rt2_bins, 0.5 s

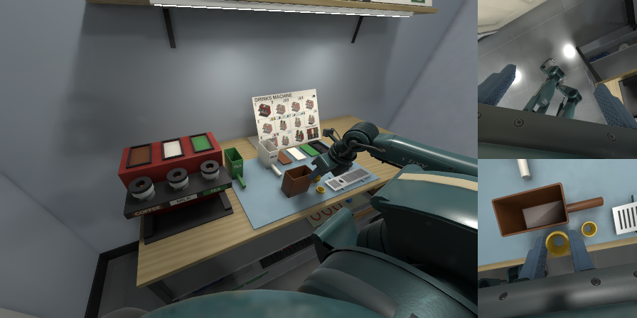R 296 -513 127, 34 -7 -94, -19 -98 0, 31. L 340 400 350, 0 -1 -100, 64 -76 1, 110. Base. Head -34 38. Camera 101 -48 530, 65 -44 -62, -56 -83 0

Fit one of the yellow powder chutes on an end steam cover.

0 129 130 148 128 128 128 255 128 128 128 128 128 128 0 128 128 128 128 128
